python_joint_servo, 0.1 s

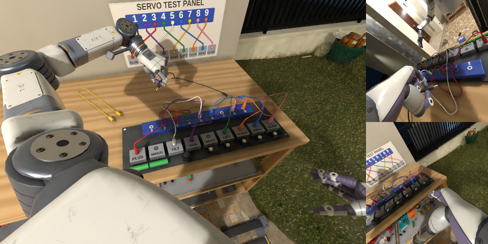R joints 14 67 -25 128 -91 40 -129, 427 -143 106, -21 82 -53, 98 15 -15, 96, tips 15 -12 123, 21 106 124, 4 106 125, -13 107 122, -28 104 102. L joints 65 85 -65 83 -42 85 83, 455 452 138, 16 -22 -96, 0 98 -22, 1, tips 18 -34 106, 19 -57 108, 6 -45 62, -10 -43 56, -22 -42 50. Torso joints 617. Base. Head 40 50. Camera 111 49 524, 49 41 -77, 64 -77 0
right.servo_j([0.241, 1.170, -0.428, 2.226, -1.591, 0.705, -2.260])
right.gripper.move(0.096)
right.move_thumb(0.015, -0.012, 0.123)
right.move_index(0.021, 0.106, 0.124)
right.move_middle(0.004, 0.106, 0.125)
right.move_ring(-0.013, 0.107, 0.122)
right.move_little(-0.028, 0.104, 0.102)
left.servo_j([1.142, 1.479, -1.135, 1.441, -0.731, 1.480, 1.447])
left.gripper.move(0.001)
left.move_thumb(0.018, -0.034, 0.106)
left.move_index(0.019, -0.057, 0.108)
left.move_middle(0.006, -0.045, 0.062)
left.move_ring(-0.010, -0.043, 0.056)
left.move_little(-0.022, -0.042, 0.050)
torso.move(0.617)
base.move(0.000, 0.000, 0.000)
head.move(0.696, 0.874)

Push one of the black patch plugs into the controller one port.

right.servo_j([0.243, 1.168, -0.429, 2.224, -1.591, 0.707, -2.261])
left.servo_j([1.076, 1.626, -1.162, 1.608, -0.592, 1.359, 1.165])
left.gripper.move(0.000)
left.move_thumb(0.019, -0.041, 0.103)
left.move_index(0.020, -0.050, 0.104)
left.move_middle(0.006, -0.045, 0.063)
left.move_ring(-0.011, -0.043, 0.056)
left.move_little(-0.022, -0.042, 0.051)
head.move(0.694, 0.873)
